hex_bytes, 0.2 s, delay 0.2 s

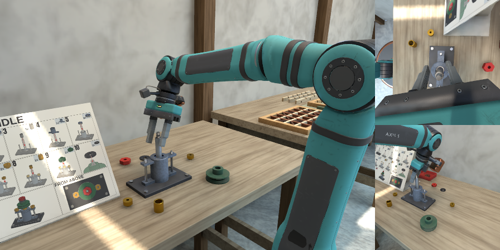R -99 340 894, -23 92 -32, -83 -1 56, 41. Base. Camera 489, 0 31 95, 100 0 0

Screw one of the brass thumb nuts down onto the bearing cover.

94E8E890E9396F32E8AA2800800800
